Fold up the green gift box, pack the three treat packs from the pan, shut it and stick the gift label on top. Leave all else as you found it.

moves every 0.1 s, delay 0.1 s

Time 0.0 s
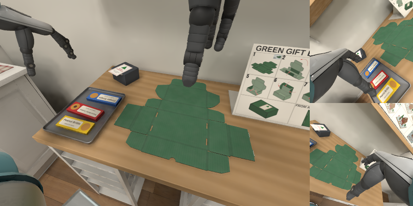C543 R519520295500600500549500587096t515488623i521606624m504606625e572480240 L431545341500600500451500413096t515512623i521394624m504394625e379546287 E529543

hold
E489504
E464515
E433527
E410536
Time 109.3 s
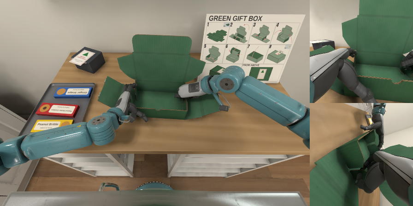C554 R535621344501590543400500504004t518531606i519556608m506545562e610578276 L490618336566565538533520408096t515536606i522370607m504369608e398587270 E500554

Rt499490501
Rt499497500m500500512
Rt500501500m500501510 Lt498500500
Rm499501511 Li496502500
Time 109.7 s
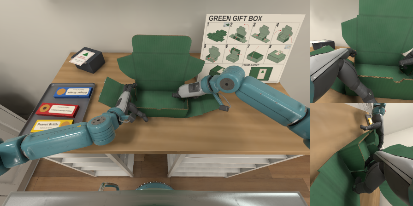C554 R536620344501590543400499504018t517523607i517569608m507543571e610578276 L490618336566565538533520408096t515537606i521370607m504369608e398587270 E500554

hold
R500505502499500499500m499502509 Lt499499499
R500505502m500503508 Lm502502501
hold
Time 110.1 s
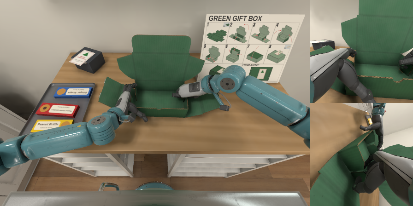C554 R536621344502590543400500504018t517524607i517569608m506544579e610578276 L490618336566565538533520408096t513536606i521370607m504369608e398587270 E500554

R500493500m500502503 Lt502500500m502503501
R500477496m500502502
R502463493498500502500m500500498 Lt502500500
R506456491495501506500m500499496 Lt502499500
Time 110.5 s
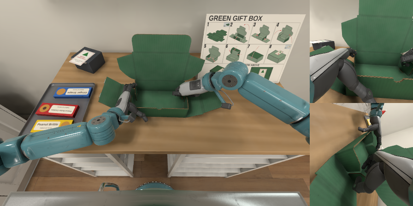C554 R536613343501591541400499504019t517524607i517569608m506546581e612575277 L490618336566565538533520408096t515536605i521370607m504369608e398587269 E500554

R511451489492501510500m500498496
R516447487488502513500m500499497
R514457489489501512500m500499498
R507479494m500500498
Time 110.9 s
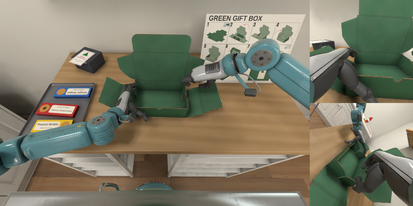C554 R541592337487595529402484507018t517524607i517569608m506544577e618568275 L490618336566565538533520408096t515535606i521370607m504369608e398587269 E500554

R502495499498500502500m500499498 Lt501502499i496502501
R500500500
hold
Lt500501499
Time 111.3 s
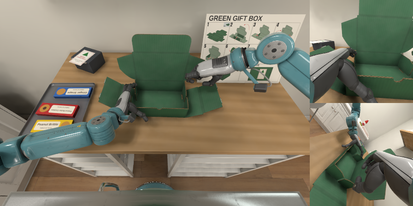C554 R541591337485595527402482507018t517524607i517569608m506543575e619567274 L490618336566565538533520408096t516537606i521370607m504369608e398587269 E500554

hold
Li496501502m502503502
Lt499501500
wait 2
Lt497500499i496502500
hold
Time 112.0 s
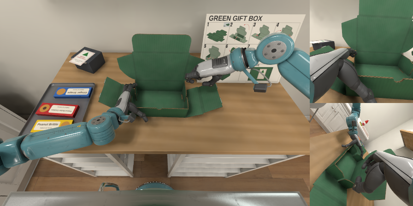C554 R541591337485595527402482507017t517524607i517569608m506543575e619567274 L490618336566565538533521408096t515537606i521370608m504369608e398587269 E500554

Lm503504501
Rt500496505i499508504m500501504
Rt500480514i499527508m499511522 Lt501500498
Rt500461512i502545504m498545539
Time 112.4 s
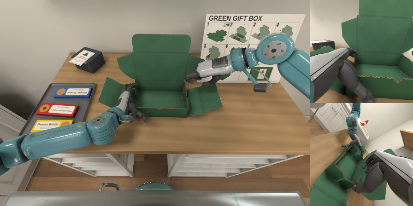C554 R541591337485595527402482507031t517517614i516581613m506545583e619567274 L490618336566565538533520408096t513537605i522370607m504370608e398587269 E500554

Rt497451498i504544496m498577529 Lt501500499m502503502
Rt495461487i505529492m499573507 Lt501501498i495502500
Rt497479487i503516493 Lt502502498
Rt501493493 Li495501500
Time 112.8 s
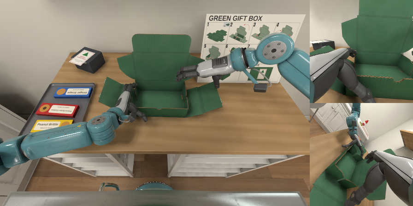C554 R541591337485595527402482507096t513466610i521627608m504626610e619567274 L490618336566565538533520408096t513536605i522371607m504370608e398587269 E500554

Rt502497497 Lt503502498
R501500500t501503502i500498502m500498502
R511502502499500501500t500509507i500492507m500492507 L501500499
R521504503499499502500t500512509i500488510m500489510 Lt501502498
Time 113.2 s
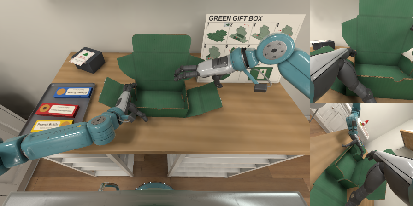C554 R543591337484595527402482507096t515468610i521627610m504627611e620567274 L490618335566565538533520408096t515537605i522370607m504370608e398587269 E500554

R526505504499499503500t500510507i500488509m500489509 Lm502503502
R526505504499499503500t500507504i500487508m500488508 L500500500
R526506505498499503500t500504502i500487507m500487507 L500500500
R527506505498499503500t500503502i500489506m500487505
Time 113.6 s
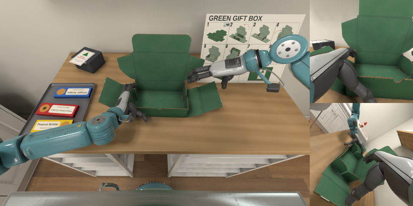C554 R554593338480595525403478506096t515479618i521610621m504611623e623567269 L490617335566565538533520408096t515537605i521370607m504370609e398587270 E500554

R526505504499499503500t500503502i500490504m500488502
R526505504499499503500t500506504i500490502m500490501
R526505505499499503500t500508504i500491501m500488501 Lt500501498i496501501m502502501
R526506505498499503500t500509504i500489500m500487500
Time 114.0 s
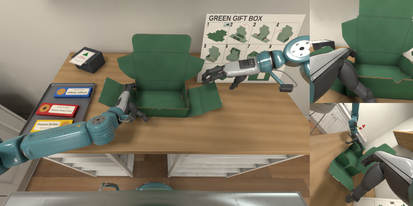C554 R565596340475594523404473505096t515485622i521597626m504596625e625567266 L490617335566565538533520408096t515537605i520370607m504370609e398587270 E500554

R525506504498499503500t500512503i500489500m500488500
R524506504499499502500t500511502i500489500m500488500 Li497502501
R525505504499499502500t500512500i500489500m500494500 Lm502501501
R524506504499499502500t500508499i500496500m500495500
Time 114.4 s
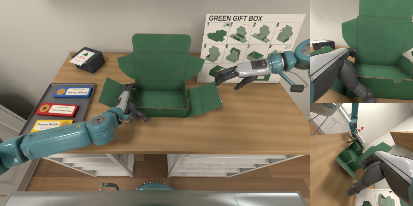C554 R574598342471593521405470504071t515498626i521584626m504582626e625567265 L490617335566565538533520408096t515537605i520370607m504370609e398587270 E500554

R518508504499499502500t500507499i500495500m500496500 Li498502501
R513509503t500509500e499499503
R509510502499500501500t500512500
R508511501499500501500t500503500i500497500m500498500 Lm501501500
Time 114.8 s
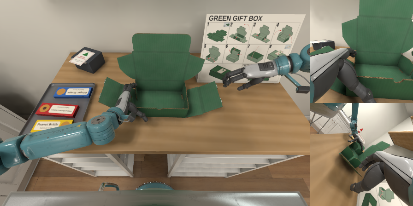C554 R582602343468593519406467503052t515511625i521578626m504578625e624567267 L490617335566565538533520408096t514537605i521370607m505370609e398587269 E500554

R505512501t501514499i500489499m500495499
R504512502t500503500i501500500m500501500 Li498502501
R501513501t500502500i500503500m500502500 Lt502502498
R499513500
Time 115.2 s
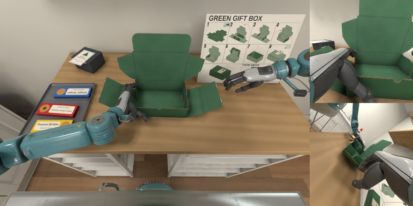C554 R583607343467593519406466503044t515517625i521575625m504577625e623569267 L490617335566565538533520408096t515537605i521370607m505370608e398587270 E500554

R498513500i500502500
R498512500500500500500
R498508500
hold
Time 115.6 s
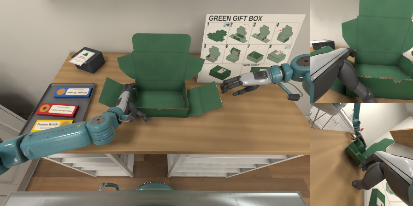C554 R582611343467593519406466503046t515517625i521577625m504577625e621571267 L490617335566565537533520408096t516537605i521370607m505370608e398587269 E500554

Lt500501498
hold
hold
Li498503502
hold
Lm500501501
Lm500501500
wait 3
R499505500 Lt501502498i498502501m500500501
R495508500 L500500500
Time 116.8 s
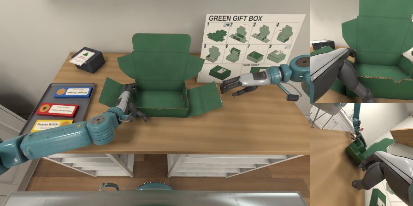C554 R582612343467593519406466503046t515517625i521577625m504577625e621572267 L490617335566565538533520408096t515537605i521370607m504370608e398587270 E500554

R480498501
R464482502
R458471502 L500500500
R459467501e500492508
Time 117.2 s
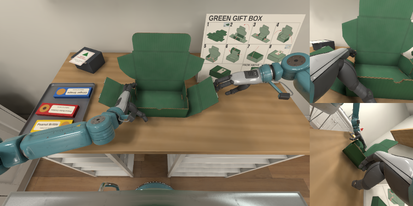C554 R570607344467593519406466503046t515517625i521577625m504577625e620572268 L490617335566565537533520408096t515537605i521370607m504369608e398587270 E500554

R457471501
R454477501 Lt500502498
R449485502500500499500 Lm501501500
R448492502500500497500 Li499502501
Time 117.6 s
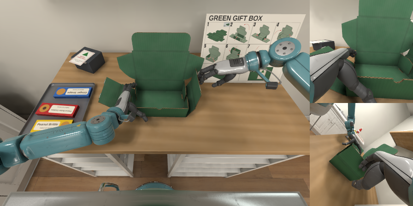C554 R550596344468593518406467503045t515517625i521577625m504577625e617571275 L490617335566565537533520408096t515537605i521370607m504369608e398587270 E500554

R456502501502501496500
R466510500504501495500
R477517499506502495500
R485522499508502496500
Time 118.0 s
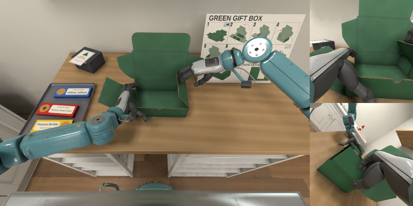C554 R535599345475594524404474504045t515517625i521575625m504577625e611573279 L490617335566565537533520408096t515537605i521371607m504369608e398587270 E500554

R493524498509502496500i500503500
R498523498509502495500i500502500e505504491
R500523498509502493500 Li498501501
R498523498509502492500i500499500
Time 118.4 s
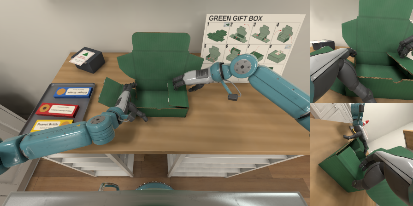C554 R533609345483592537402481504047t515517625i521580625m504577625e612576276 L490617335566565537533520408096t515537605i521371607m504369608e398587270 E500554

R497523499506501492500i500498500 Lt500501498
R497522499503500491500
R498522500501500489500i501498500
R499521500500500489500i501498500
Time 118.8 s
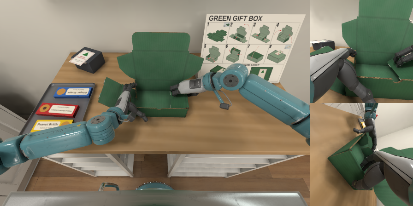C554 R533618344496591542400493504047t515517625i521579625m504577625e610578277 L490617335566565537533520408096t514537605i521370607m504369608e398587270 E500554

R499513501500500493500i500497500
Ri500497500 Lt501502498m500502501
R501501500500500499500 Li498501501
hold
